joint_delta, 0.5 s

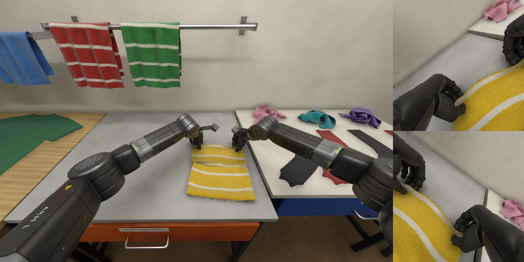R joints 87 38 -87 74 68 -49 37, 669 -197 185, -2 13 -99, 99 12 0, 13, tips 15 31 124, 21 59 126, 4 60 126, -13 57 122, -28 58 109. L joints 82 7 -76 56 50 -60 48, 685 -17 185, -1 -13 -99, -99 12 0, 12, tips 16 -31 124, 21 -61 125, 4 -56 125, -13 -57 122, -28 -57 109. Torso joints 212. Base. Head 0 30. Camera 147 -1 681, 80 0 -60, 0 -100 0

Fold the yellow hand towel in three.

R498506499512493500509487t500508500i500489500m500490500r500490500l501491500 L496508498518494495510488t500491501i500509500m500510500r500510500l501508500 B500500500
